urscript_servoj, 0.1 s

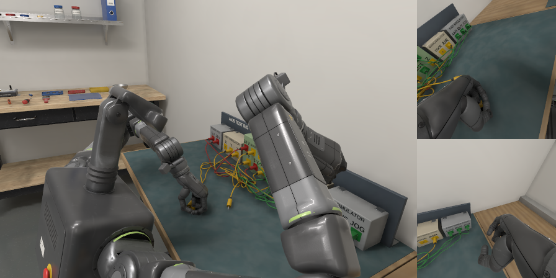R joints 163 63 -91 113 90 -111 107, 441 -313 271, 39 27 -88, 57 -83 0, 13, tips 17 27 106, 18 67 108, 6 44 75, -10 40 67, -21 39 60. L joints 127 41 -96 135 88 -58 55, 367 27 -5, -19 -4 -98, -69 72 10, 0, tips 18 -39 105, 19 -52 107, 7 -44 69, -10 -41 61, -22 -40 55. Torso joints 117. Base. Camera -39 -573 531, 57 74 -35, 79 -61 2
servoj([2.8499, 1.1032, -1.5857, 1.9806, 1.5708, -1.9344, 1.8706]) # right
rq_move(220) # right
set_thumb([0.017, 0.027, 0.106]) # right
set_index([0.018, 0.067, 0.108]) # right
set_middle([0.006, 0.044, 0.075]) # right
set_ring([-0.010, 0.040, 0.067]) # right
set_little([-0.021, 0.039, 0.060]) # right
servoj([2.2176, 0.7179, -1.6708, 2.3484, 1.5334, -1.0086, 0.9681]) # left
rq_move(255) # left
set_thumb([0.018, -0.039, 0.105]) # left
set_index([0.019, -0.052, 0.107]) # left
set_middle([0.007, -0.044, 0.069]) # left
set_ring([-0.010, -0.041, 0.061]) # left
set_little([-0.022, -0.040, 0.055]) # left
set_torso([0.117])
set_base([0.000, 0.000, 0.0000])

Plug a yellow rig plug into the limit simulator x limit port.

rq_move(219) # right
set_index([0.017, 0.067, 0.108]) # right
set_middle([0.006, 0.044, 0.074]) # right
set_ring([-0.010, 0.040, 0.066]) # right
servoj([2.2206, 0.6835, -1.6652, 2.3721, 1.5139, -1.0134, 1.0323]) # left
rq_move(254) # left
set_thumb([0.018, -0.041, 0.105]) # left
set_index([0.019, -0.050, 0.106]) # left
set_little([-0.021, -0.040, 0.055]) # left
set_base([0.000, 0.000, -0.0003])
